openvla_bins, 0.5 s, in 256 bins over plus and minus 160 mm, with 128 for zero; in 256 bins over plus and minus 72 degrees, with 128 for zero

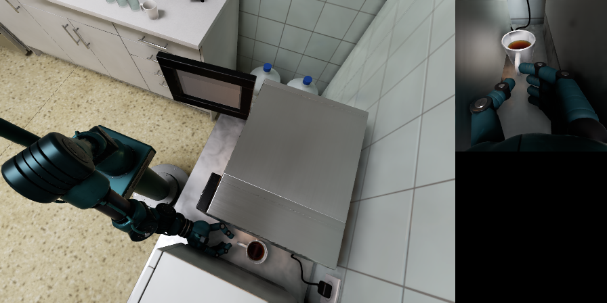R -9 338 747, 83 48 27, -40 86 -32, 20, tips 0 -37 145, 35 -9 135, 12 0 141, -12 0 141, -35 1 141. Camera 1752, 0 -35 -94

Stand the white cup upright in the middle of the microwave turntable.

128 128 128 128 128 128 69 128 125 127 128 126 123 128 126 128 128 126 128 128 124 126
